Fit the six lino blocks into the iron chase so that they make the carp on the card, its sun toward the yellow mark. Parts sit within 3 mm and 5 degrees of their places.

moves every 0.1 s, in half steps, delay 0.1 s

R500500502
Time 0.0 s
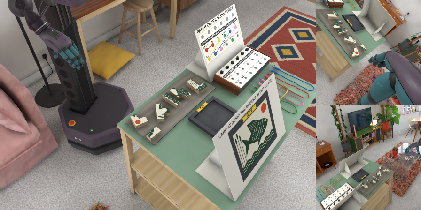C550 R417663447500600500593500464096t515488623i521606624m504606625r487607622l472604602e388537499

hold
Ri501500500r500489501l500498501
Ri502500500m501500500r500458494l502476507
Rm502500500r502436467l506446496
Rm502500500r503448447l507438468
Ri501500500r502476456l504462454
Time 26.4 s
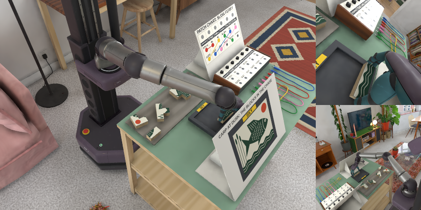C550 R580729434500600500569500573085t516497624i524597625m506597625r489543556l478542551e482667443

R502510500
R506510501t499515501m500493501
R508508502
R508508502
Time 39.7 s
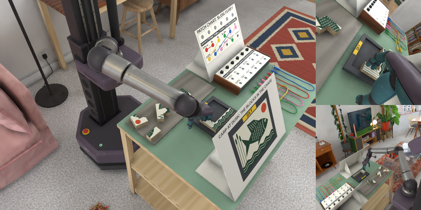C550 R539724419501600500571499571071t515504624i524590625m506590625r490540566l478539560e443653439

R349506469
R353504470
R358506473501500502500
R380504476
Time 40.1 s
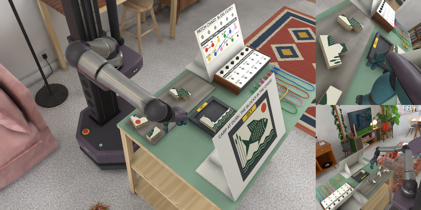C550 R516725414501600500571500571071t515504624i524590625m506590625r490540566l478539560e429651441

R413502484
R451500491
R476500497
hold
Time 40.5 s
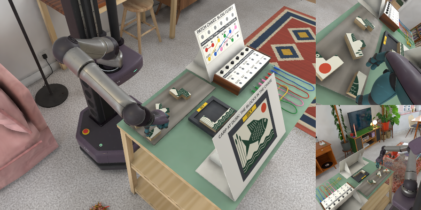C550 R500726411501600500571500571071t515504624i524590625m506590625r490540566l478539560e419650444

hold
hold
R500504502
R500510500
R500524500
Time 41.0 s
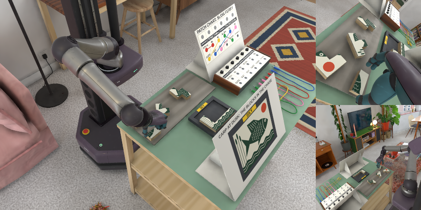C550 R499726411500600500571500571071t515504624i524590625m506590625r490540566l478539560e419650444

R500534500t500506500i500495500m500495500
R500532502
R500524502i500495500m500495500
Rt500505500i500495500m500495500
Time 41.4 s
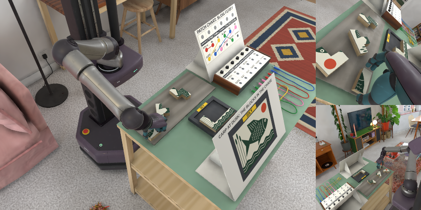C550 R499731410500600500571500571062t515508624i523586625m506586625r490540566l478539560e419653443

Rt500505500i500495500m500495500
Ri500495500m500495500
R500500502t500501500i500499500m500499500
Rt501507500i500498500m500498499r500500499l501500499
Rt501512499i500496500m500496499r500500497l501500497
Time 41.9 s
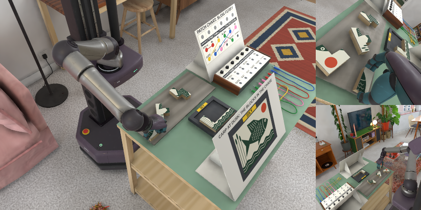C550 R499732410500600500571500571057t515510624i524582625m506582626r490540566l479539560e419653442

Rt501514499i500494500m500494499
R500498502t501514499i499493500m500493499r500500497l501500497
R500488502i499492499r500500497l501501497
R500472502m500493499
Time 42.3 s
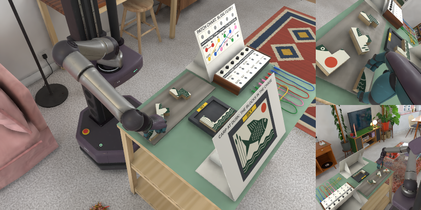C550 R499732410500600500571500571055t515512624i524582626m506582625r490540562l479539556e419653442

R501450502r500500497l500500498
R507438506i500493500r500501497l500500498
R533448516
R565468529
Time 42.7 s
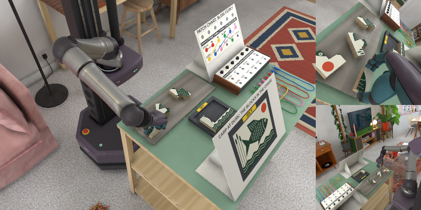C550 R499725411500600500571500571055t515512624i524581625m506581625r490541559l479540553e419650444

R603488544t500514498r500501498l500501498
R629496555e576504483
R646498562e591510480
R651498566500498500500r500501499l500501499e601514482
